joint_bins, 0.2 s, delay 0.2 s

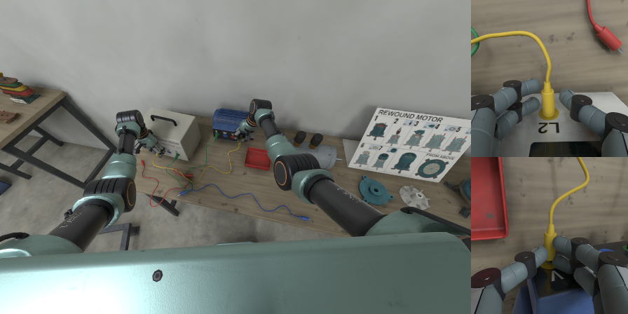R joints 46 -11 40 9 -79 -74, 652 -61 77, 11 29 -95, 16 94 30, 4, tips 0 -10 144, 12 11 145, -12 10 146. L joints 38 15 52 13 -89 -123, 603 370 59, 3 -2 -100, 41 91 0, 20, tips 0 19 145, 12 -18 146, -12 -18 146. Torso joints 754. Base. Camera 119 -2 742, 54 -3 -84, -5 -100 0

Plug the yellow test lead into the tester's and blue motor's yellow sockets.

125 127 133 127 125 128 0 128 128 128 128 128 128 128 128 128 127 128 130 128 127 128 41 128 128 128 128 128 128 128 128 128 128 128 128 128
